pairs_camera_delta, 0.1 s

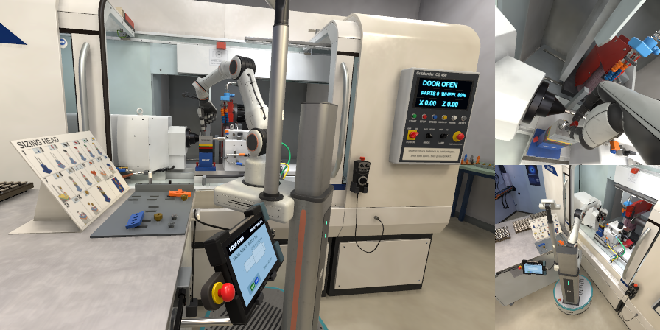R -290 -246 1602, -5 97 23, 13 -22 97, 1, tips 21 50 176, 23 81 178, 9 64 89, -14 60 80, -31 60 72. Base. Camera 1273, 4 -98 -20

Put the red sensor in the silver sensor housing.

position x=+0 y=+6 z=+1 grip=-1 thumb thumb_x=+1 thumb_y=+7 thumb_z=-2 index index_x=+1 index_y=-7 index_z=-2 middle middle_x=+0 middle_y=-1 middle_z=+0 ring ring_x=+0 ring_y=+0 ring_z=+1 little little_x=+1 little_y=+0 little_z=+0 | base forward=+0 left=+0 turn_left=+0.0
